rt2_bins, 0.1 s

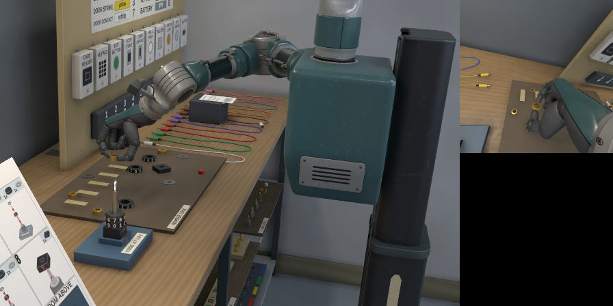R 505 -157 121, 11 28 -95, 93 -38 0, 7, tips 18 30 107, 19 61 108, 7 43 67, -10 42 59, -21 40 54. Base. Camera 16 1088 605, 17 -93 -32, -98 -20 6

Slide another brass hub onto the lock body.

0 124 138 133 128 128 142 243 128 128 128 128 128 128 128 128 128 128 128 128 128 128 128 128 128 128
